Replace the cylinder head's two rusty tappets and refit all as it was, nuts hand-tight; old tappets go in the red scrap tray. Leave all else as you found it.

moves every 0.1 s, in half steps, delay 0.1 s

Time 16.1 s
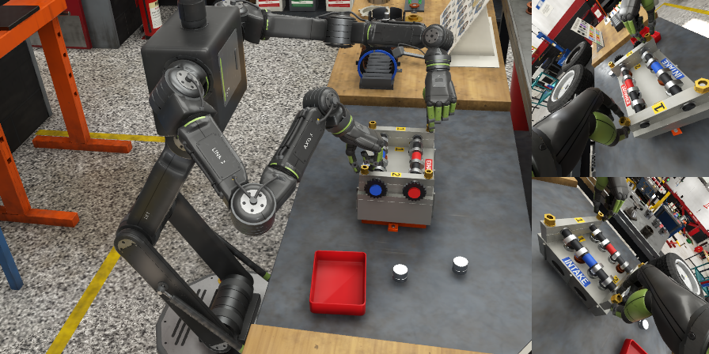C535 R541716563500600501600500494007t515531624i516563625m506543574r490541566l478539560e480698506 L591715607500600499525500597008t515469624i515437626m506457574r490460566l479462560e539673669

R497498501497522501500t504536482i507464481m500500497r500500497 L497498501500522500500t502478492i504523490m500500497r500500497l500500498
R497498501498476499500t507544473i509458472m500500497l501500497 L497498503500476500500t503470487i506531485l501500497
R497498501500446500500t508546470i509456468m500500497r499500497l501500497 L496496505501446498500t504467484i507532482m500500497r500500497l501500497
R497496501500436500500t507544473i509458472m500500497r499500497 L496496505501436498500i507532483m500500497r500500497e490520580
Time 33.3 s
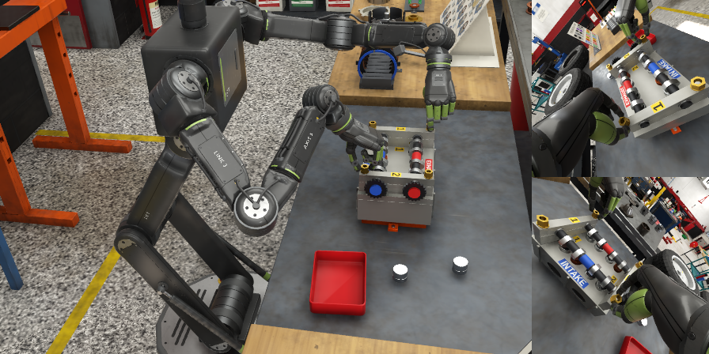C535 R542716563500600500599500489006t515531624i515562626m506543574r490540566l479539559e480703510 L591714607500600499530501595008t515469625i515436626m507457574r490460566l478461560e539673666

R497498501499502502500t503529488i505472487m500500497r500500497 L497498503501502498500t503469487i505530486e501506487
R497498501497458501500m500500497l501500497 L497496503501460498500t503470487i506529486m500500497r500500497l501500497e491536550
R497498501498438499500t503525491i504477490m500500497r500500497 L496496505500438500500t503471487i506527487m500500497r500500497l501500498
R497498501500430500500t503519493i502481492m500500497r500500497l501501498 L497496503500430500500t503476490i504523490m500500497l501500498
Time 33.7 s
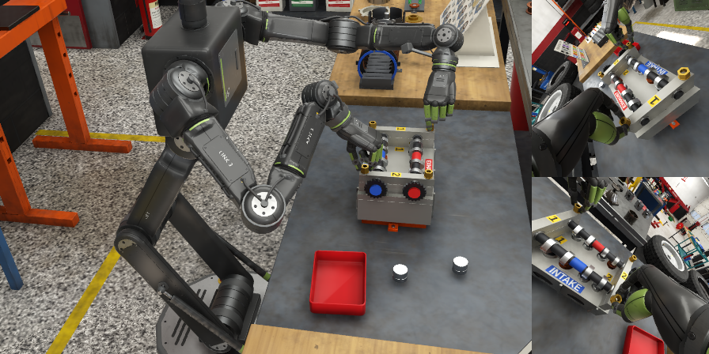C535 R542716563499600499600501495003t515533624i517559625m506543571r491540563l479539557e478702507 L591714607501600500524500597003t515466624i516440625m507457570r490460562l479461556e538677672

R497498501502418501500t503516495i502485494m500500497l500500498 L497496503500418500500t503480492i504520492m500500497r500500497l500500498
R496498499502410501500t502511497i502489497m500500497r499500497l500500498 L497496503500408500500t503484494i503516494m500500497l500500498
R496498499502406501500t500508498i501492498m500500497l500500498 L496498500498404499500t502488496i500513495m500500497r500499497l500500498
R496498500502404501500t500505498i501493498m500500497r500501497l500501498 L496498500498404499500t503490497i499511496m500500497l500499498
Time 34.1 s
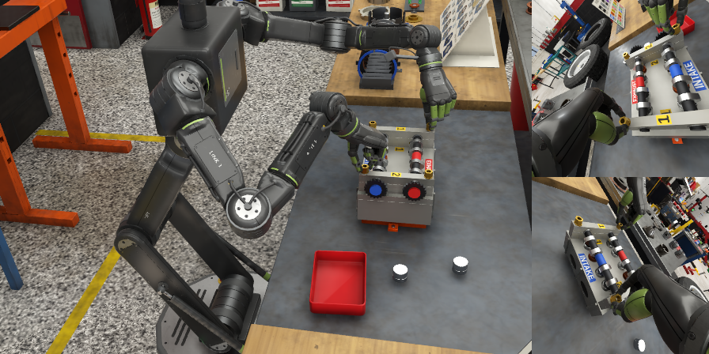C535 R542716563499600499585501553003t516533624i516560626m507544567r490540560l479539554e473697500 L591714608500600501463500593003t514466624i517439625m507457566r490460559l479461554e534682686

R498500499502402501500t499503499i501494498m500501498 L496496500498402499500t503491498r500499498
R498500499502398501500t499502499i501495498m500501500r500502500 L497498501500398500500t503490497m500499498r499499498l500499499
R498498499500394500500m500500501l500500501 L498498499500394500500t503487496i503515495l500499499
R496498499500388500500t499507498i501490497 L498498499500388500500t502488496m500499499r499499499
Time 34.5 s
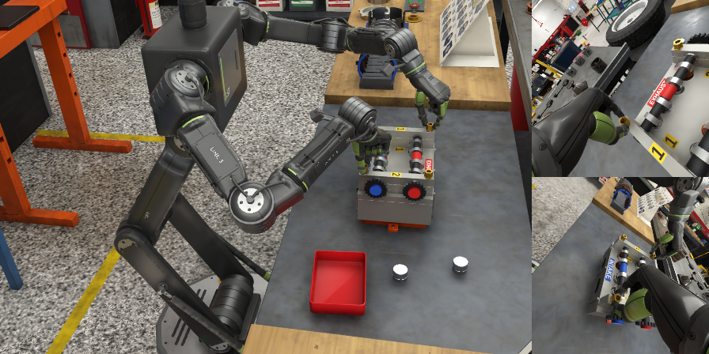C535 R542716563500600500527500596005t516533624i516561625m507544565r490542558l479540553e481693503 L591714608500600500411500545004t515466624i515439625m507456563r490458557l479459552e534684684

R498498499502388501500t500507498i502491497 L498498499501388498500t501491497i501511497
R498498499502412501500t500502500i500497500l500500499e561466541 L498496499501410498500t501497499i500503499
R498498499500448500500t501498500i500501500m500501499r500500499e535458514 L496496499501446498500t500501500i499498500r500501500
R496498499498520499500t500496500i499503500e489472472 L498498499502518501500t501502500i500496500l500501501
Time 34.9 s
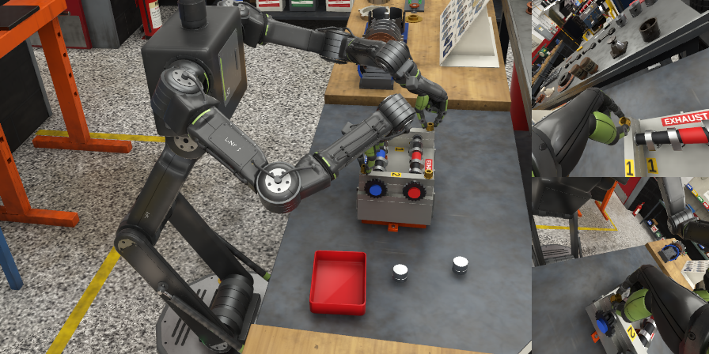C535 R542716563500600501458499591005t516533624i515562626m507544566r490542559l478540553e492686510 L591714608501600499403501476005t515467624i516439625m507455563r490458556l478459551e535685670

R496498500498584499500t500494500i500504499 L497498501502582501500t501504500i500495500m500501501
R496498500500612500500t500496500e427526446 L496498505503610499500
R497498501501616498500i500502500 L497496503501616498500t500504500m500501502r500500501l501500501
R499498502501608498500 L499498502498610499500t499503500m500500506r500500504l501501502e495478552
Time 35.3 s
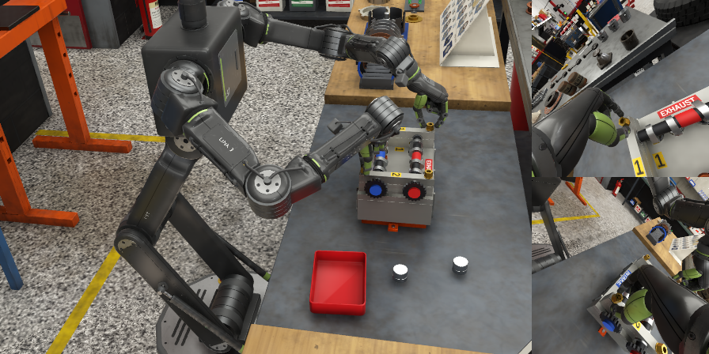C535 R542716563499600500514500599013t516528624i515566625m507545565r490542558l478540552e479688499 L591714608501600501405500532011t516471624i515433625m507456564r490459556l478460552e533685684

R499496504501600498500e457520483 L501498503498602499500r500499505l501501505
R499498504500594500500t500499500m500498503r500500502l500500503e476554517 L501496503498596499500m499500506r500501506
R499498504500594500500m500499503e490562531 L501496503498594499500m499500502
R499498502500594500500t499502501i500496500m499499509r500498508l501499507 L502496501498592499500t500497500i500503500m499500505r500501504l500500503
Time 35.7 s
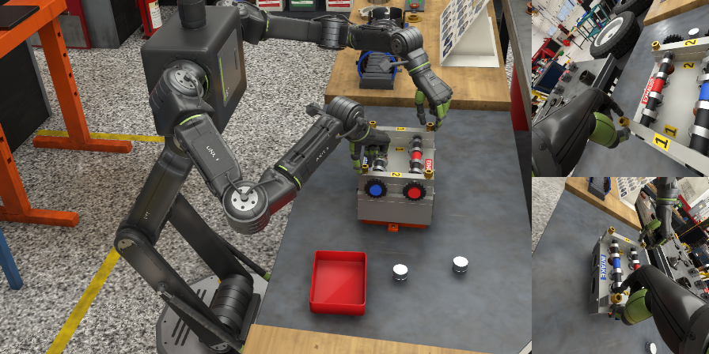C535 R542716563499600500577501564013t516528624i515567625m507544566r490542559l478540554e473696500 L591714608500600500452500588014t515473624i516433625m506457570r490460563l479461557e534680686

R497496501498594499500t499503501i500495500l501499505 L500498500500592500500t500496500i500504500m500500504r500500503
R497496501498592499500i500494500 L498498499500592500500i500504500
R499498502498586499500i500497500 L496498499500588500500t500497500i500504500
R499498502498570499500t501515495i502485495m500500499r500500499l500500499 L497498501501572498500t500499500i500502500
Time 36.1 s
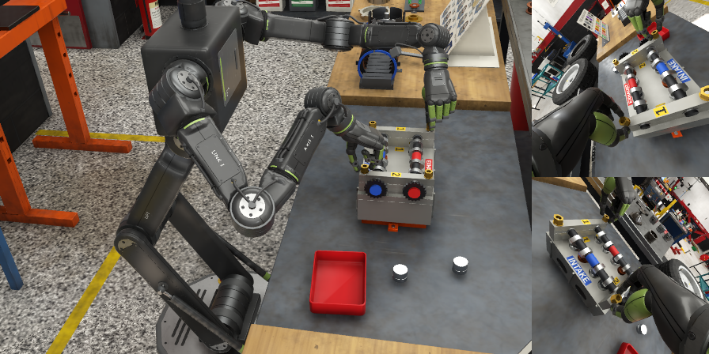C535 R542715563499600500600501501008t515530625i515562626m506543574r490540566l479539560e479701508 L591714608500600500518500598008t515470624i516436625m506457574r490460566l478461559e538675670

R497498501498550499500t503526491i505475490m500500497r500500497l500500497 L497498503501550498500t501483495i502518494m500500498r500500498l501500499
R496498500500526500500t503523491i504479491l501500497 L497498503501524498500t504466485i506533484m500500497r500500497l501500497
R497496501t503522492m500500497r500500497 Lt505462480i508538478m500500497
Rt503520493i504481493m500500497r500500497l501501498 Lt504465482i507534480m500500497r500500497l501500497
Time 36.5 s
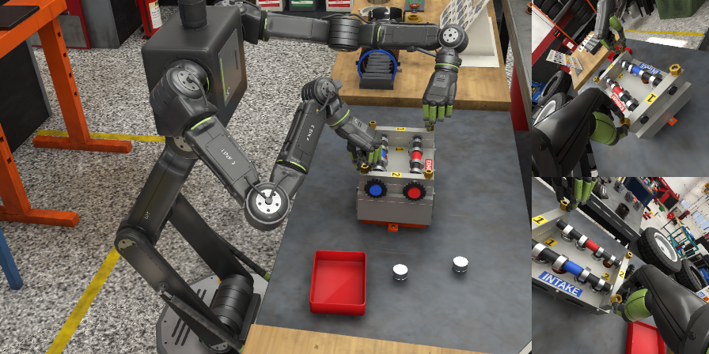C535 R542716563500600500596500470003t515533624i516559625m506543572r490540563l479539557e482703513 L591714607500600500547500588002t516466623i516440625m506457572r490460564l479461557e539670660

Rt502518494i502483493m500500497l500500498 L497496503500500500500t504468485i507532483m500500497r500500497
Rt503515495i501485494m500500497r500500497l500500498 Lt503473488i506528486m500500497l501500498
Rt503512497i500489496m500500497r500500497l500500498 Lt502478491i504523490m500500497r500500497l500500498
R497498501500492500500t503507498i501493498m500500497l500501498 L497498503500492500500t501485495i503516494m500500497l500500498
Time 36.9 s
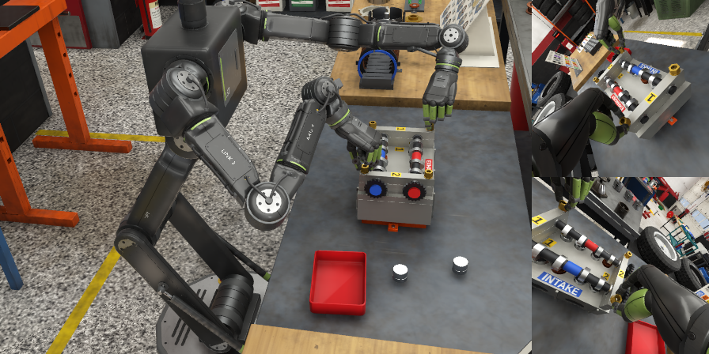C535 R542716563499600500596501471003t514533624i516559625m506544568r490540560l479539554e483703513 L591714607500600500547500588002t516466624i516440625m506456569r490460561l479461555e539670660

R497498501500468500500t503506498i500494498m500500497r500501498l500501498 L497498503500468500500t501489497i502512496m500500497r500499497l500500498
R497498503500446500500t502506499i499496499 L494498504500446500500t501492498i499509497m500500497l500499498
R497498503500436500500m500501499r499502499l500501499 L494498504500436500500t502492498m500500497r500499498
R497498501500428500500t501510497i502490497 L497498503500428500500m500499498r500499498
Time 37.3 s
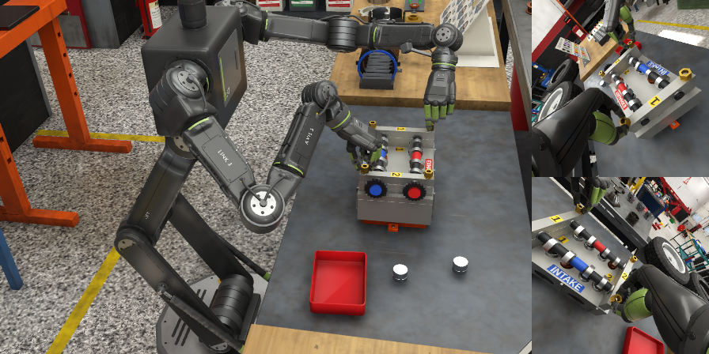C535 R542716563499600500600501498005t516532624i515561625m506544565r491541558l479541552e477701506 L591714607500600500522500598004t514466624i516439625m506456565r490459558l479460552e537677673

R497498501500416500500t500508497i501491497m500501499 L497498503498416499500t503491497i501510497m500499498l500499499
R497498501502408501500t500505498i501493498r500501499 L497498503498406499500t503489497i501512497m500499499r499499499
R497498501502406501500t500504499i501494498r500501500 L495498502498404499500t503488496i502513496r499498499l500499499
R498498499500408500500t500507498i502491497 L496498500498408499500t503488496i503515495
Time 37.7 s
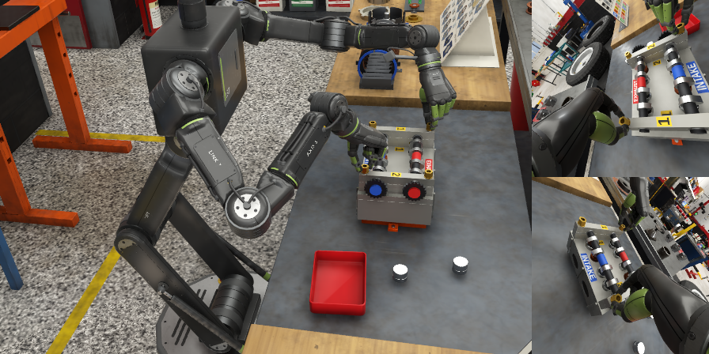C535 R542715563499600500582501557005t516533624i515561625m506545564r490542557l478541552e473696500 L591714608500600500460500591004t515466624i515439626m507455563r490458556l478459551e534682687

R498498499500406500500t500512497i502487496 L496498500500406500500t502491497i502511496
R496498499502400501500t500514496i502485495r500501499 L496498500500400500500t502493498i501510497
R496498499502396501500t500515495i502483494l500500499 L496498499500396500500t502494498
R498498499500388500500t500513496i503485495m500500499 L496498499500388500500t503491497i502513496
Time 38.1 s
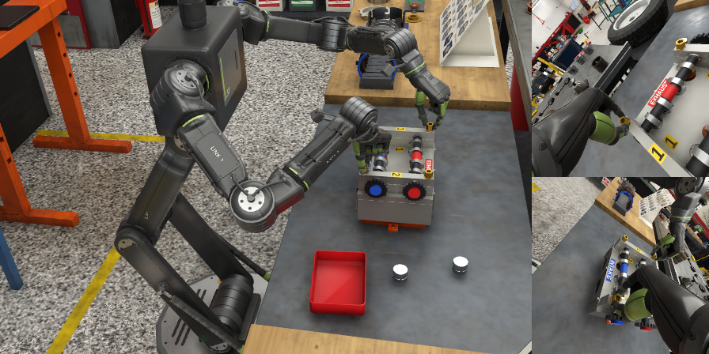C535 R542715563500600500525500597004t516534624i515561625m506545564r490543557l478541552e481692503 L591714608501600500410501543004t515466624i516438625m507455563r490457556l478458551e534683684

R498498499500390500500t500508498i502490497 L498498499500390500500t502492498i502510497
R498498499500414500500t500502499i500497499m501500500l500500501e559466540 L498498499501412498500t500497499i500502499
R498498499500454500500t500499500i499501500m500500501e531460510 L496498499503452499500t500501500i499498500
R496498499498526499500t500497500i499503500e486478471 L496498499502524501500t500502500i499495500
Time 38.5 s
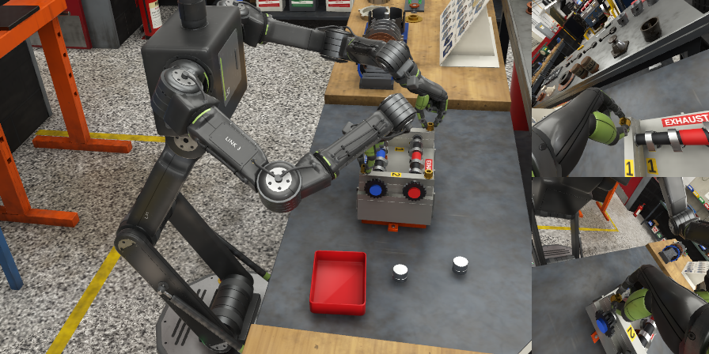C535 R542715563499600501458499591005t516533624i515562626m507545563r490543556l478541551e493685510 L591714608501600499403501475006t514467624i516439625m507455563r490457556l478458551e535684670

R496498499498588499500t500495500i500505500r500499501 L497498501502586501500t501504500i500494500m500500501
R496498500498614499500t499494500i500505499m500498504r500498504l500500502 L496496505502614501500t501506500i500495500m500500502r500501502l500501501e490490586
R497498503501614498500m500499504r500500504l501498505 L497496503500616500500t500505500m500501507r500502506l501502505
R499498504501606498500i500501500m500498505r500500504l501499503e442514467 L499496502498608499500m500500506r500501505l500501504e494480549
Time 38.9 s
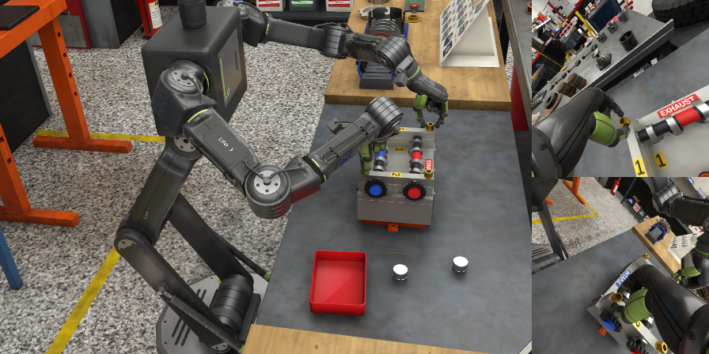C535 R542715562499600499516501599012t516528624i515568625m506544566r490542559l478541553e479687499 L591714608500600501406500534013t515472624i515433625m507455564r490458557l478459551e534683685

R499498504501598498500m500500506r500500504e459528488 L499498502498598499500m500500506r501503505l501501506
R499496504501592498500r500499502l500500502e475556514 L501496503498594499500i500501500m500499503r500502504
R499498502501592498500i500499500m500501504r500500502e491560529 L501498503498592499500m500500502l501501504
R499498502500594500500t500502501i500496500r500498503l501499504 L500496500498592499500t500497500i500503500m500501504r500499503
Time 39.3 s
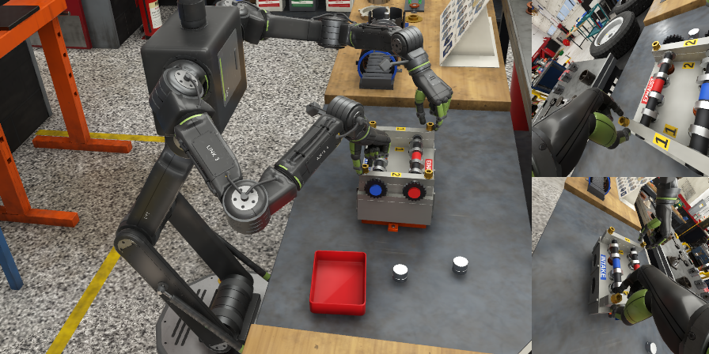C535 R542716563499600500577500564014t515527624i515568626m506543572r490542563l478540557e473696500 L591714608500600500452500588016t515474624i515432625m507455571r490461564l479461558e534680687

R497496501498592499500t500504501i500495500 L498496499500590500500t500496500i500505500
R497496501498588499500t500504500i500494500m500500501r500499502 L498498499500588500500
R497496501498584499500t500502499i500498499 L498498499501584498500t500497500i500505500
R497498501498568499500t501514496i502486496m500500499r500500499l500500499 L497498501501570498500t500497501i499500500
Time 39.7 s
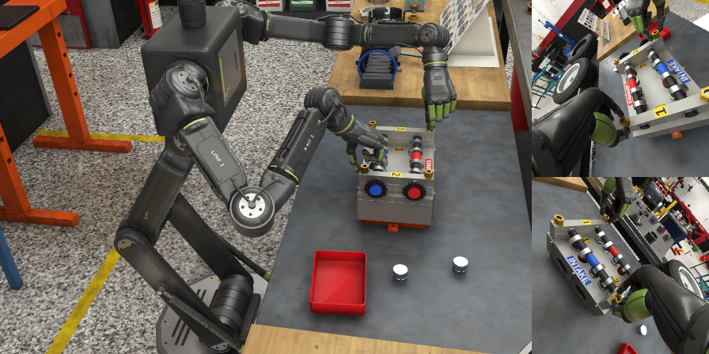C535 R542715563500600500600500502008t515530625i515563626m506543574r490540566l479539560e479701507 L591714608500600500516500599009t515471624i516436626m507457575r490460566l479461559e538675671

R497498501500548500500t500503500i500498500m500501500r499500500l500500499 L497498501500550500500
R497498501499502502500t501516495i502484495m500500499r500500499 L499498504500502500500t500497499i501506498m500500499
R497498501497460501500t505534483i507467482m500500497r500500497l500500498 L497498503501460498500t501486495i503518495m500500497r500500498l500499498
R497498501498438499500t506541477i509461476l501500497 L496498505501438498500t503476491i505526490r500500497l501500497
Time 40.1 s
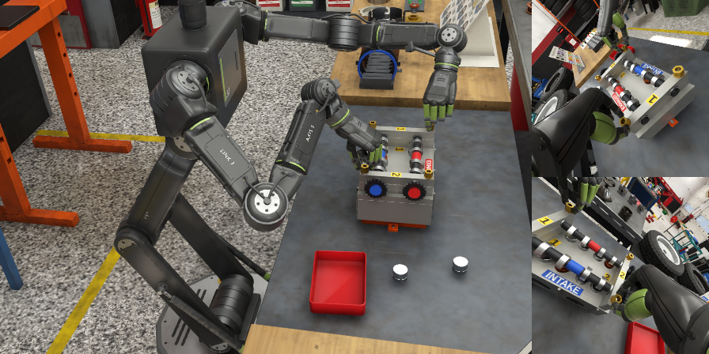C535 R542715563499600500599501484003t516533624i516560625m507544573r490540565l479539559e480701509 L591714607500600500535500594005t515468624i515438625m507457574r490460566l479461559e538674668

R497498501500430500500t504533483i507468482m500500497r500500497 L497498503500430500500t504473488i506530486m500500497l501500497e485526578
R497498501502420501500t502526488i505474487m500500497r500500497l501501497 L497498503498418499500t504475490i505527488m500500497r500500497l501500497
R497498501502412501500t502521491i504478490m500500497 L497498503498410499500t503479492i504523490m500500497r500500497
R497498501500408500500t501514495i503485494m500500497r500500497l500500498 L495498502498408499500t503484494i503519493m500500497l500500498
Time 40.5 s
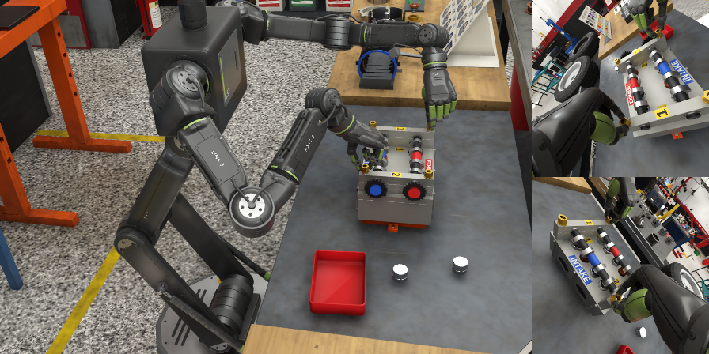C535 R542715563500600500593501537002t516534623i516560625m507544569r490540561l479540555e474697500 L591714607501600500481500598003t514466624i516440625m507456570r490460562l479461556e535679685

R497498501500408500500t501511497i500488496m500500497r500501497l500500498 L495498502500408500500t503488496i500515494m500500497r500500497l500500498e490510526
R497498501502406501500t503509497i498489496m500500497l500500498e522472498 L494496500500406500500t505493498i497511496m500500497l500500498
R498500499502404501500t503510497i500489496m500500497r500501498l500501498 L497498501498404499500t505496499i501508498m500500497r500499497l500499498
R498500499502402501500t502512496i502487495 L497498501498400499500t504498499i501507498r499499499
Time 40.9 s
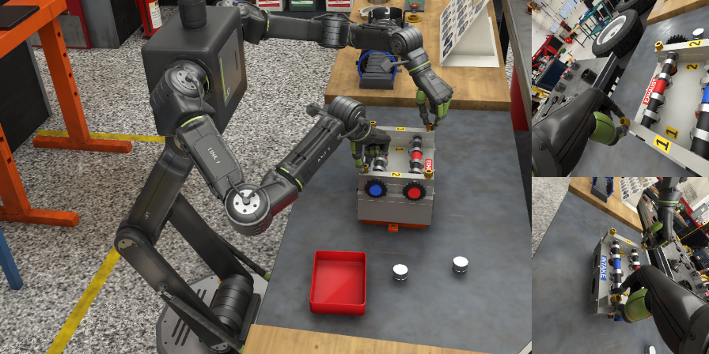C535 R542715563500600500548500588004t516533623i516560625m507544565r490541558l479540553e477692500 L591714608500600500423500564004t514466624i515439625m507456566r491460559l479461553e534681687

R496500499499394502500t501518494i503481493m500501498r500501499l500501499 L496498500500394500500t503496499i501508498m500499499r499498499
R496498499500386500500t501520492i504479491 L496498499500386500500t501496499l500499500
R498498499500402500500t501509497i502490497m500501500 L496498499501406498500t500498500i501504499r500499500
R498498499500432500500t501499500i500501500m500499501r500499500e547470533 L496498499501442498500t499500500i500499500m500501500r501501500l500501500
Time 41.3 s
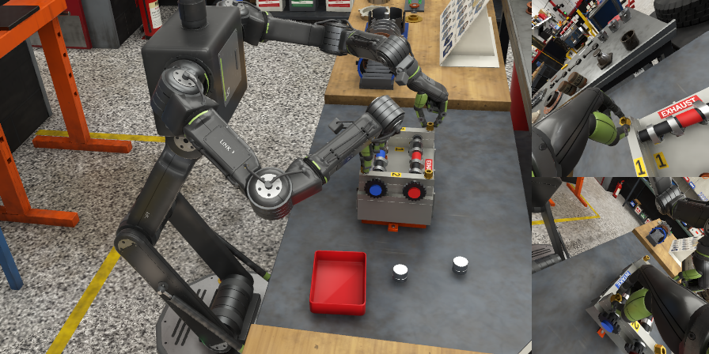C535 R542715563500600501473499596003t516534623i516561625m507545563r490542557l478541552e491688510 L591714608500600499400500492005t516468624i515440626m507456565r490458557l479459552e536682674

R496498499498494499500t500496500i499502500e505474491 L496498500503502499500t500502500i500497500l500501500
R496498499498562499500t500495500i499504500e461496457 L496498500502564501500t500504500i499495500
R496498500499600497500 L497498501500598500500t500506500i499494500m500500502r500500502l500500502
R497498501501608498500t499500501i500501500m500500505r500500505l500498504e431522452 L497496501500606500500t500499500i500501500m499500508r499500509l501501507
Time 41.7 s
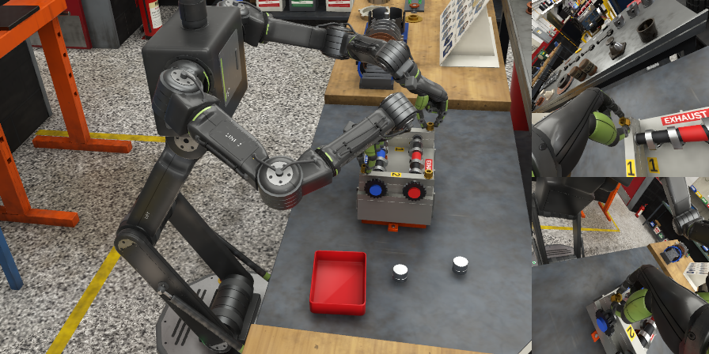C535 R542715563499600500483500599009t517530623i515565625m507544564r491541557l478541552e485686503 L591714608500600500400500508010t515471624i515435626m507457565r491459558l478460552e535682681

R499498502501606498500t499507499i501492498m499500510r500500509l501498508 L499496502500606500500t500491498i501511497m499500508r499500507
R499498502501602498500t502526491i505473490m499500506r499500506l501499505 L499496502498602499500t500499501i500503500m499500507r499500505e499472536
R499496502501586498500t505542477i509457475m500501500r499501500l500501500 L501496503496588499500t501491498i502511497m500500502r500500501l500500501e504462523
R497496503501562498500t508548467i509452464m500500497r500500497l501500497 L501496503496562499500t503473489i506529487m500500498r500500498l500499498
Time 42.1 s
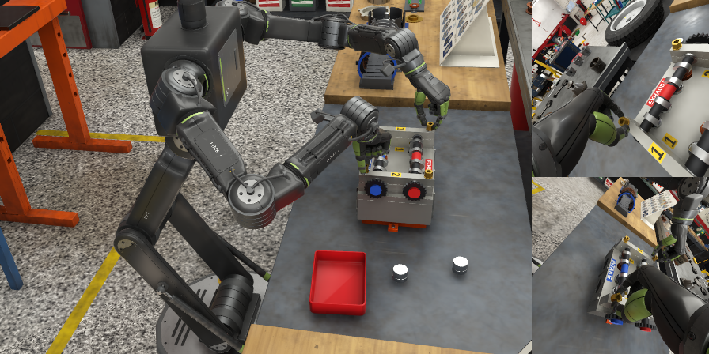C535 R542715563500600500556501583002t515535623i522561625m506543572r490540564l479539558e474688496 L591714608500600501433500574007t515468624i515437625m506457574r490460565l479461559e534677689

R497496501501518498500i504455465m500500497r500500497l501500498 L499496502498516499500t506457474i510543472m500500497r500500497l500500497e504484501
R501496498500464500500t515547468i508455466m500500497r500500497l501501498 L497496501500462500500t505461477i509540475m500500497r500500497l501500497
R503494497500428500500t516542473i508458472m500500497l500500498 L497496501500426500500t504467483i508535481m500500497r500500497l501499498
R504494500500414500500t516538477i508459475m500500497r500501497l500500498 L498496499498410499500t503475489i506529486m500500497r500500497l501499498
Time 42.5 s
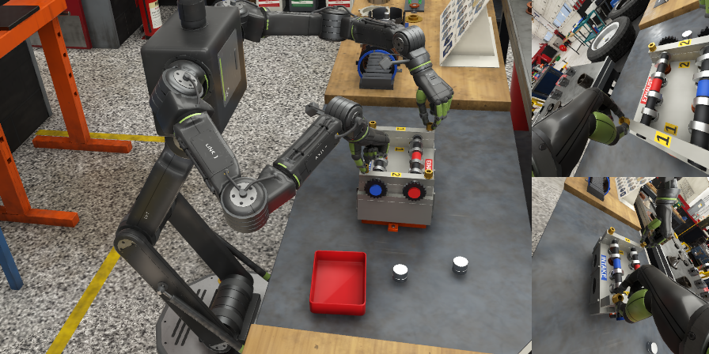C535 R541716563499600500555501583000t508538621i518561624m506544567r490541560l479540554e475688497 L591714608501600500432500573001t516464623i516439625m506457571r490460562l479461556e535675690

R504494501501408498500t516535480i507462478m500500497l500500498 L498496499500406500500t502479492i505526489m500500497l500500498
R502494501503406499500t514532483i506465481r500501498l500501498 L498496499500404500500t501480492i504524490m500500497r500499497l500500498
R499492502502408501500t511529485i506468484m500501498r500501498 L498494499500404500500t501482493i504521491m500500497l500500498e515496433
R499490504500406500500t506526488i506471487l500501499 L498492499500404500500t501485495i501517494m500500497r500499497l500499498
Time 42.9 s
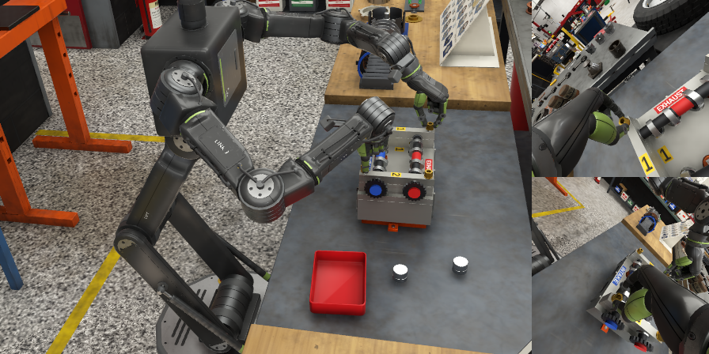C535 R542715563500600500493499600001t520537622i516561624m506544564r490542557l479541552e487686505 L591714608500600500401500513002t514465623i521440625m506457567r490459559l479460554e537675680

R497490501500422500500t500523490i505473489m500501499r500501499l500501499 L497490501501418498500t505488496i497515494m500500497l500499498
R496494500500458500500t497523490i505473488 L497492501501454498500t506488496i500513495m500499498r500499498
Rt497522491i505475489 Lt505490497i501511496l500499499
Rt496520492i504477490 Lt502494498i500507498m500499499r500499499
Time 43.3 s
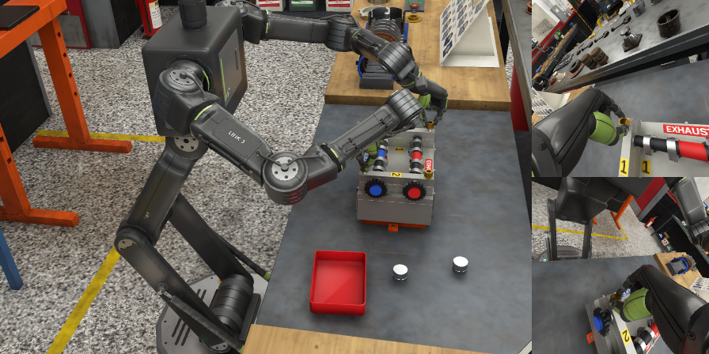C535 R542714563500600501450499587002t522536623i516561625m506545563r490542556l478542551e494684511 L591713607501600499406501467004t516466624i516440625m506456563r490458556l478459551e538675671

Rt497519492i504479491 Lr499499499
Rt497518493i502479491 Lt500491497i501509497
R499496502t502521491i498475488 L497498501t501489497i502511496
R501482498500502500500t505525489i504473487 L500486506500502500500i502512496
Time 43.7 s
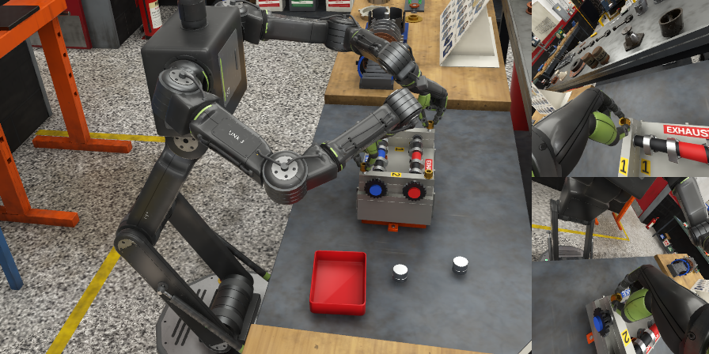C535 R542714563500600500450500587003t516535623i516561625m506545563r490543556l478542551e494684511 L591713608501600500406501467005t517467623i516440625m506455563r490457556l478458551e538675671

R499464491500504500500t504524490i504475489e505476493 L501474513500506500500t501488496i502512496
R503468465500510500500e492466476 L507490537500518500500t501487496i502513496
R506488434500518500500e477476465 L515520562500532500500i502512496
R511516406501532498500t502523490i504476489e459496456 L520546576500554500500t500488496
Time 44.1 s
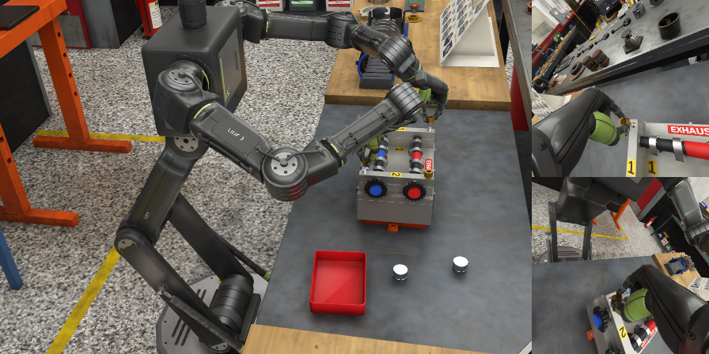C535 R543709557500600500455500589003t518535623i516561625m506545563r490543556l478542551e492678506 L592711613501600500403501476004t517467624i516440625m506455563r489457556l478458551e537675680

R514538392501546498500t502523491e445508453 L519558578500576500500t500488497
R515554385501562498500 L516560575500588500500t500486496i502514495
R513556389501574496500 L514554563500592500500t501483495i503517494e465498579
R511554399501574496500e430526464 L515548555500584500500t502482493i503518493e474494550
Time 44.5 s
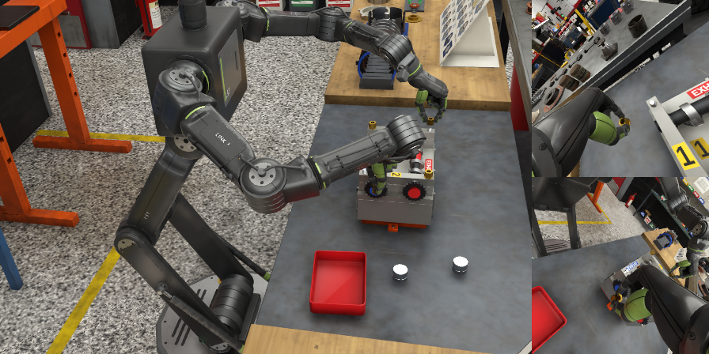C535 R547718534501600501492499600003t518535623i518561625m506545563r490543556l478542551e477681495 L596723629500600500405500531004t516466624i516440625m506455563r489457556l478458551e529677702

R510546414501568496500 L513542548499572497500t502481493i504520492e485502526
R510542425500562496500 L511544543498564499500i503520492
R509546422499558497500t502522491i502477490 L513556548500562500500
R509552416499556497500t502521491 L514568553501560498500t502483494i502519493
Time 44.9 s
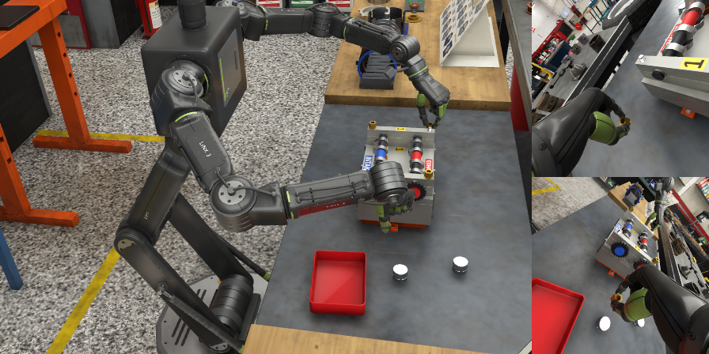C535 R549729515504600500541498591003t518535623i518561625m506545563r490543556l478542551e466685490 L600734639500600500434500575003t516466624i516440625m506455563r489457556l478458551e526679705

R510562414501552496500i502478490 L511570543499550497500i503518494
R511574416501542496500t502521492 L505564526498534499500t501485495i503517494
R507576432499530497500t502522491i502477490 L499550513501518498500t501486496i503515495
R504566461498518499500i502476489 L498534506501508498500t501489497i502513496
